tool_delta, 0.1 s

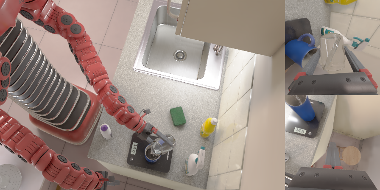R -103 1245 45, 50 87 -2, -4 0 -100, 0. L 112 1186 205, 75 44 -49, 53 -85 5, 75. Camera 1355, 1 94 35, 100 -1 0

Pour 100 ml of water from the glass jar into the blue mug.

R500500500500500500501 L500500500498500502490
